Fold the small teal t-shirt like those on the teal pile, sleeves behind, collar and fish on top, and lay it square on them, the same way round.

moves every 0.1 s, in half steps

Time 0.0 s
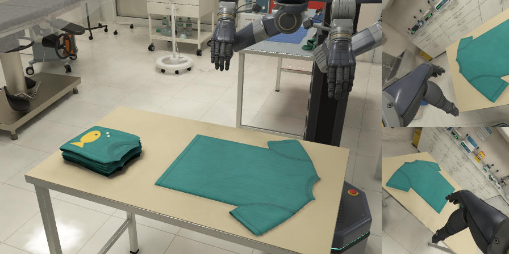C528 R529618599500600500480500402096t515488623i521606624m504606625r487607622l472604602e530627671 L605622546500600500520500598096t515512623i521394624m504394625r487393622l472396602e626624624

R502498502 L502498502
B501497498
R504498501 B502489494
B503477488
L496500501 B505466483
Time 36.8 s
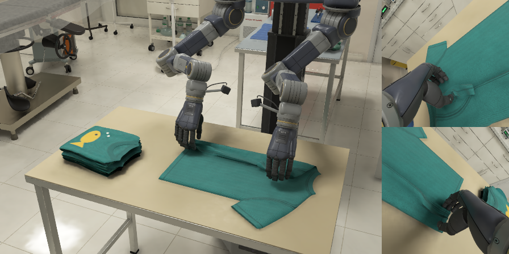C528 R500673553508598518460520410041t515519624i521575625m504574625r488575622l473577610e477632639 L559672508507598517540481590041t515481624i521426626m504425626r488425622l473423610e575633596

R502494498486500507500i500503500r500503500 L502498500487500505500i500497500r500497500
R500496500491500504500m500502500 L502498500491498504500
hold
L502498500
hold
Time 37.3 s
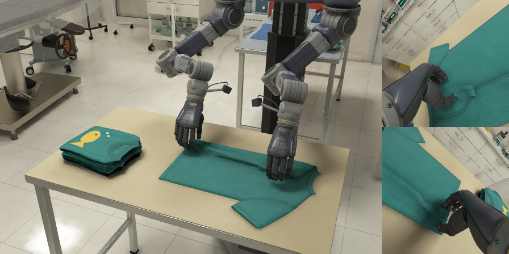C528 R500673552505599513460514409046t515516624i521577625m504577625r488577621l473580610e477634642 L559672508505599512540487591046t514484624i521423626m504423626r488423622l473421610e575636599

hold
hold
R502498502493500503500t500498500i500502500m500502500r500502500l500501500e497498505 L502494509495500503500t501503500i500497500m500497500r500497500l500497500
R500498500488500506500t500497500i500503500m500503500r500504500l500503500 L504490517488500506500i500496500m500496500r500496500l500496500
R498498500486500507500t500497500i500503500m500503500 L505492522486500507500t500505500i500495500m500495500r500495500l500495500
R500498500486500507500t500496500i500504500m500504500r500504500l500504500 L506494520486500507500t500503500i500497500r500497500
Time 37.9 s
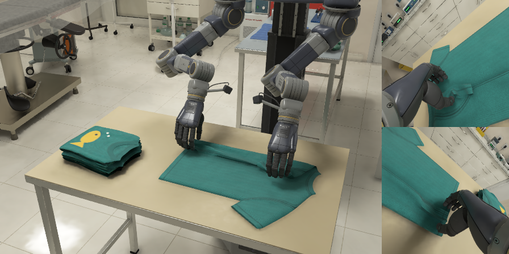C528 R499672552502600506460506409051t515514624i521580625m504580625r488581621l472582610e477634644 L559671511501600505540495591052t515487624i521419626m504419626r488419622l472417610e576639605

R500498500486500507500 L505498513487500505500t500505500i500495500m500495500r500495500l500496500e506518530
R500498498487500505500t500497500i500503500m500503500r500503500l500502500 L502500509487500505500t500503500i500497500m500497500r500497500
R498500498487500505500 L500504508487500505500t500505500i500495500m500495500r500495500l501498500
R498502500487500505500t500498500i500502500m500502500r500502500l500502500 L501506506487500505500l500497499
R498502500487500505500 L503508505488500508500t500505500i500496500m500496500r500496500l500496499
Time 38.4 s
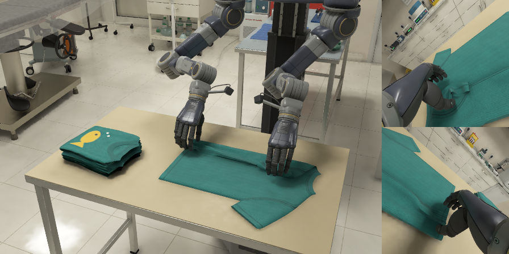C528 R498673551497600493460492409059t515510624i521583625m504584625r488584621l472586610e478638650 L559671513496600492540509591064t515493624i521413626m504413626r487413622l473412609e579645613

R498500498488500506500 L501508504488500506500t500503500
R499500496493500505500 L500504498491500504500
R497500493495500503500 L498500491
R496500491 L496500483498500502500
R496498489498500502500 L491498477
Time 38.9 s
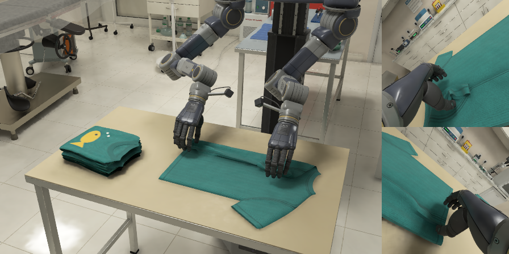C528 R497673549494599486460485410060t515510624i521584625m504584625r488585621l472587610e479640651 L559672510493599486540516590069t515495624i521411626m504411626r487411622l472409609e581647614

R496498489 L489498475498500502500
R498498489498500502500 L489498475
R498498489498500502500 L491498477498500502500
R496498489498500502500e496492491 L493496476
R496498489 L493498478498500502500
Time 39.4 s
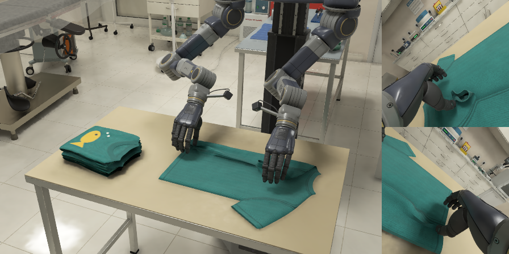C528 R496673545492598484460482410060t515510624i521584625m504584625r488585621l472587610e479639649 L555672503492598484540518590069t515495624i521411626m504411626r487411622l472409609e580644609

R498498491498500500500 L492500480
R498498491 L492498480
R498498491498500502500 L494498480498500500500e492484482
R498498491 L492498480
R498498491 L492498480498500502500
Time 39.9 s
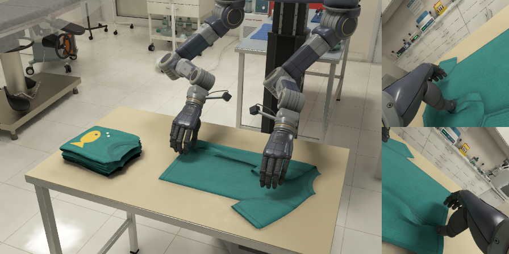C528 R495673542492598483460481410060t515509624i521584625m504584625r488585621l472587610e479639648 L553672497492598483540519590069t515495624i521411626m504411626r487411622l472409609e578641604

R498498491 L494498480
R498498491498500502500 L494498480
R496498491 L494498480
R498498491 L494498480498500502500
R498498491 L494498480
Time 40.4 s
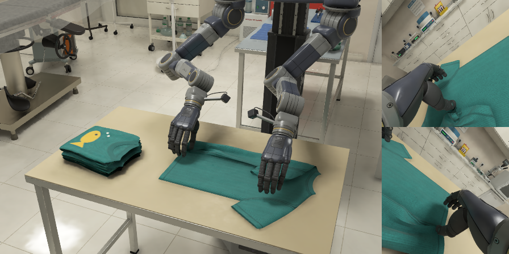C528 R493673540492598482461480410060t515509624i521584625m504584625r488585621l472587610e479638646 L550672491491598482539520590069t515495624i521411626m504411626r487411622l472409609e578638599

R496498491 L494498482
R496498489498500502500 L495498485
R496496489 L495498487498500502500
R495492487 L495492485
R495486487 L495486485
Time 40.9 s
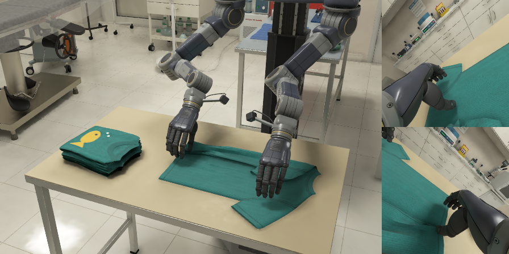C528 R492672536491598481461479411060t515509624i521584625m504584625r488585621l472587610e479637644 L548671486490598481539522589069t515495624i521411626m504411626r487411622l472409609e578636595

R497480485 L495480487
R495474485 L496474489
R493466484e490474479 L496468489
R495468485 L498466491
R496480491 L499478496
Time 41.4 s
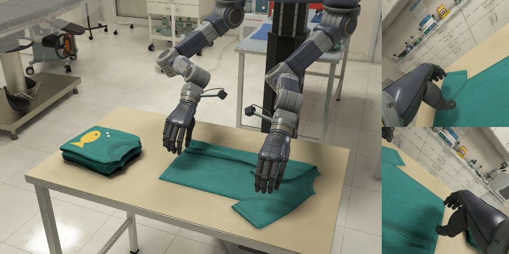C528 R490665531491598481461479410060t515509624i521584625m504584625r488585621l472587610e478632639 L547664483490598481539522589069t515495624i521411626m504411626r487411622l472409609e577631591

R500492498
hold
hold
B503500500
B513500500
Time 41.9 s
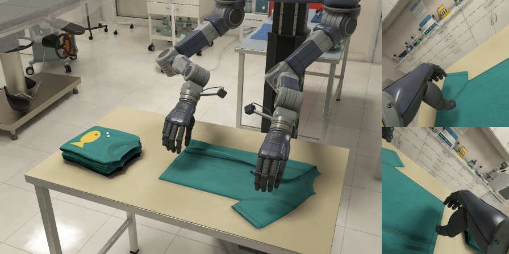C528 R489664531491598481461479411060t515509624i521584625m504584625r488585621l472587610e477631638 L546664482490598480539522589069t515495624i521411626m504411626r487411622l472409609e576631590

B526499499
B536499499
B539499499
B534499499
B523499499
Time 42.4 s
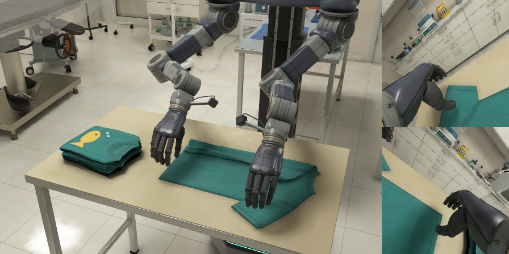C528 R481666514491598482460480410060t515509624i521584625m504584625r488585621l472587610e470631622 L538665465491598481540521589069t515495624i521411626m504411626r487411622l472409609e569631574

B509500500
hold
hold
hold
hold
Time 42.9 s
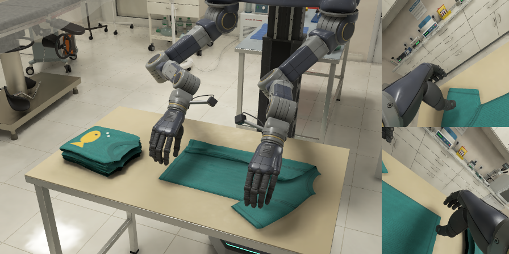C528 R481664514491598481460479411060t515509624i521584625m504584625r488585621l472587610e469631621 L538663465490598480540522589069t515495624i521411626m504411626r487411622l472409609e568631573

hold
hold
hold
hold
hold
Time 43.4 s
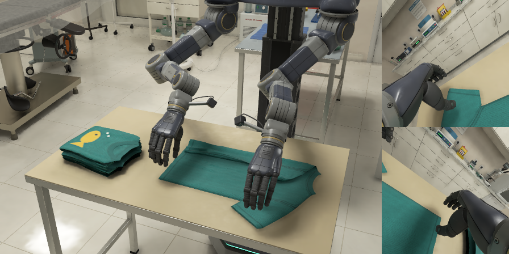C528 R481664513491598481460479411060t515509624i521584625m504584625r488585621l472587610e469631620 L537664464490598480540522589069t515495624i521411626m504411626r487411622l472409609e568631572

R504502501502500498500t500501500i500499500m500499500r500499500l500499500 L504504501502500498500t500499500i500499500r500501500l500501500
R505506503505500497500m500500501r500498500l500497500 L508506502505500497500t500494500i500502500m500501500r500504500l500504501
R505508503507500497500t501506500i500497500m500499500 L509508504507500497500t500496500m500503500r500503500
R507510504509500498500t500504500i500497500m500497500r500497500 L509512506509500496500t500495500i500504500m500505500r500505500l500502500
R507512504509500496500t500505500m500498500r500497500l500498500 L509516504512500494500t500497500i500504500m500505500r500504500l499499499
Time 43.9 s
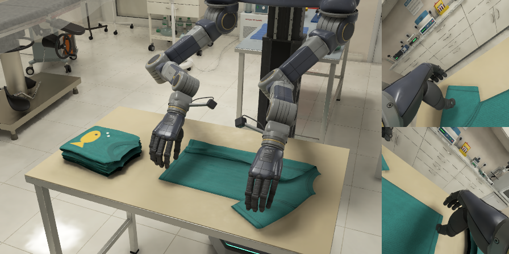C528 R482667514493599486460484410055t515513624i521582625m504583625r488583621l472584610e469631619 L539666465493599486540516590063t515491624i521413626m504414626r488414622l473416611e568630571

R505516503512500494500t500511499i500494500m500496500r500496500l500496500 L510518502512500494500t500496500i500504500m500505500r500505500l499498499
R505518503512500494500t500501500i500499500m500499500r500497500 L508520502512500494500t500496500i500504500m500505500r500505500l499497498
R504518501512500494500t500506500i500495500m500497500r500497500 L505518503512500494500t500496500i500504500m500505500r500505500l499501498
R502518500509500496500t500497501i500499500m500497500 L503518503509500496500t500496500i500505500m500504500l499494498
R502516500507500497500t500498500 L502518500507500497500i500505500l499492498
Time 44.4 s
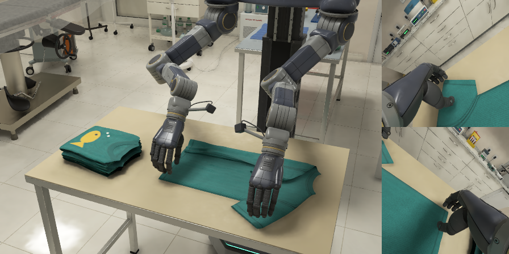C528 R483672514498600496460496409044t515520624i521577625m504579625r488578622l472580610e470630616 L540672466498600496541504591050t515486624i521420626m504421626r488421622l473418610e570628566

R502516502 L502516500t500494499m500502499l500496499
R502514502502500498500 L502514500502500498500t500499500m500501500l500503500
R502512502502500498500 L502512502l500509500
R502510500 L502508502
L502506502
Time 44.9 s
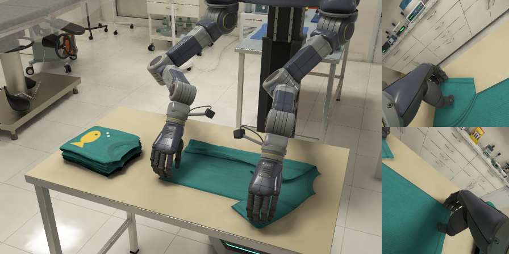C528 R482676514500600499459499409046t515516624i521577625m504578625r488578622l472580610e471631615 L540676466500600499541501591046t515483624i521423626m504423626r488422622l472419609e571628565

hold
hold
hold
R502500500
R502502500 L504502501
R502502502 L502504500
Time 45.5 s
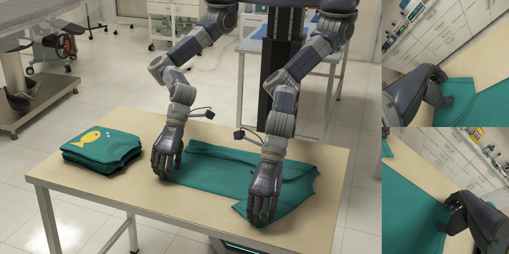C528 R483677514500600499459499409046t515516624i521577625m504578625r488578622l472580610e472631615 L540677466500600499541501591046t515483624i521423626m504423626r488422622l472420609e571628565

R502502502 L502504502
R502502502
R502502500 L502502502
R502502500 L502504502
R502502500
R502504502 L502506502i500499500
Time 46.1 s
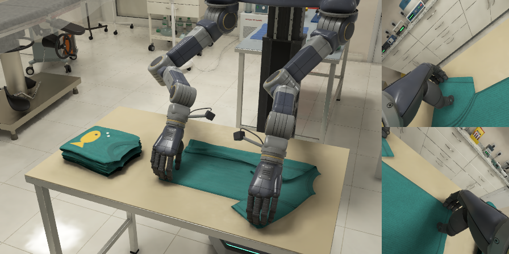C528 R483677514500600499459499409046t515516624i521577625m504578625r488578622l472580610e472631615 L540677466499600498541502591046t515483624i521423626m504423626r488422622l472420609e571628565

hold
hold
R500506500t500499501 Li500500499
Rt500502500i500498500m500499500r500494500l500494500 L502508502t500497500i500502500m500501500r500507500l500507500
R502506502t501509499i500495499m500497499 Lt501492499i500505499m500503499
Rt501516498i500492499m500496499 Lt501487498i500507499m500504499
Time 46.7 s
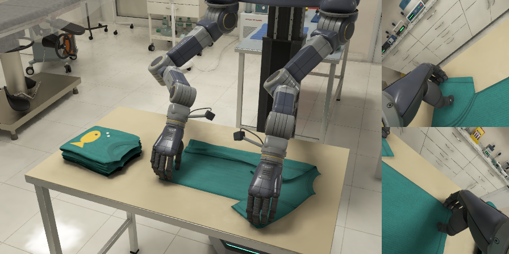C528 R483677515500600499460499409044t515518624i521575625m504577625r488573622l472576610e472632615 L540677466499600499541502591043t515482624i521424625m504424625r488427622l472425609e572628565

R502504502t501515498i500493499m500496499r500497500l500497500 L503506503t501487498i500507499m500504499
Rt501513498i500493500m500495500r500497500l500497500 L503506503t501488498i500506500m500504500r500502500l500502500
R502504502t500505499r500496500l500495500 Lt500495499m500504500r500503500l500503500
Rt500500501i500498500m500497500r500495500l500495500 L503506505t500500501i500502500r500504500l500504500
R502506502t500497501i500499500m500497500r500495500l500495500 L503508505i500501500m500502500r500504500l501504500
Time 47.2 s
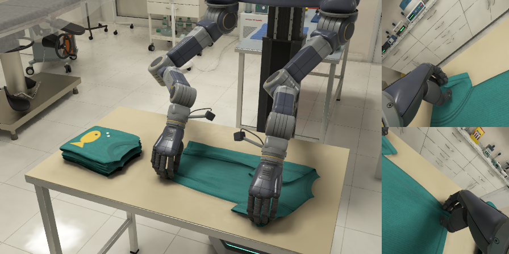C528 R483678515500600499459499409020t516534622i521567625m504570624r488568622l472570610e472632616 L540677466499600498541502591023t516469622i521432624m504430625r488431622l472429609e571629565

R502506502t500496501r500496500 L501508504502500498500t499504501r500504500l501504500
Rt499495502m500499501l500497500 Li500500501
R502508502t499494502i500501501 Lt499504501m500501501r500502500l500502500
Rr500499500 L503510505t500503501
Rt499494501r499500500l501500500 Lt500503501i500499500r500499500l499500500
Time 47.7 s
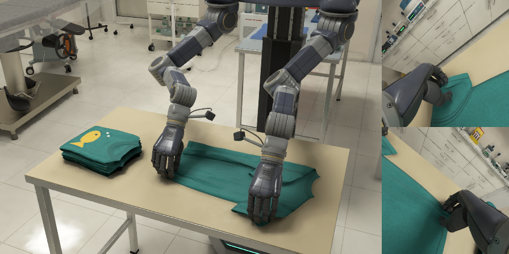C528 R483678515500600498459498409021t516532623i521567625m504568625r488564622l472565610e472632616 L540677466499600498540502591025t515472623i521432625m504431625r488436622l473434609e572629565

Rt499492501i500503500m500502500r500504500l500504500 Lt500504501i500497500m500498500r500496500l500496500
R501508504t499490501i500505500m500504500r500508500l500508500 Lt500506501i500496500m500497500r500493500l500492500
Rt500490501i500506500r500509500l500509499 Lt500507501i500495501m500496500r500492500l500492500
R502508502502500500500t500490502m500504501r500506500 L503510505t500508501r500495500
Rt500490502i500504501 Lt500508501i500496501m500497500l500498500
